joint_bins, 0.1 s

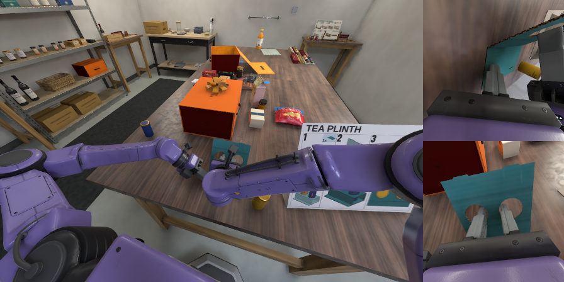R joints 128 -6 60 113 30 86 103, 476 87 70, 86 7 -50, 8 -100 0, 31. L joints 104 80 63 129 110 50 20, 396 144 15, 7 -75 -66, 5 -66 75, 0. Torso joints 705. Base. Camera 124 28 524, 66 25 -71, 35 -94 0

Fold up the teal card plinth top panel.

128 127 128 128 127 130 129 0 128 128 128 128 128 128 128 1 128 128 128 128
